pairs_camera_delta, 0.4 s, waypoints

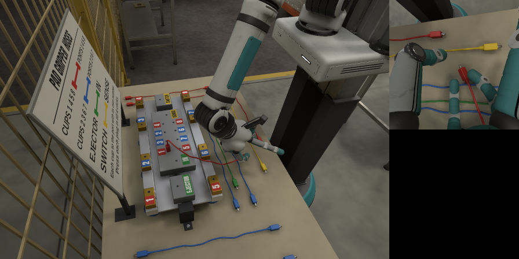R 175 54 791, 53 35 77, -56 83 1, 47, tips 0 -31 146, 112 -37 130, 18 26 146, -18 26 146, -113 -37 129. Base. Camera 668, 1 -69 -73

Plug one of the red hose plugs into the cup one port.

position x=-1 y=+20 z=+15 rotation rx=+1.2 ry=+0.6 rz=+0.9 grip=+1 thumb thumb_x=+0 thumb_y=+0 thumb_z=+0 index index_x=+0 index_y=+0 index_z=+0 middle middle_x=+0 middle_y=+0 middle_z=+0 ring ring_x=+0 ring_y=+0 ring_z=+0 little little_x=+0 little_y=+0 little_z=+0 | base forward=+0 left=+0 turn_left=+0.0
